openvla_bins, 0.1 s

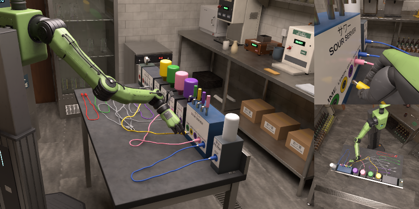R 127 138 1527, 50 73 46, 28 37 -89, 5, tips 17 31 124, 16 58 126, 7 45 63, -10 43 56. Base. Camera 845, 4 -90 -42

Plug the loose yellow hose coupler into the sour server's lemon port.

128 128 127 124 119 126 0 128 128 128 128 128 128 128 128 128 128 128 128 128 128 128
